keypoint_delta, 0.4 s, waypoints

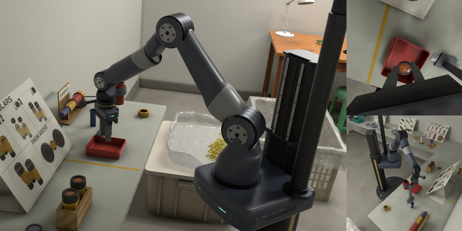R -198 733 1389, 0 100 0, -53 0 85, 36. Base. Camera 1579, 3 41 91, 100 -8 0

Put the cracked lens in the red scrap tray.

R499505501498501506503501497 B500500500
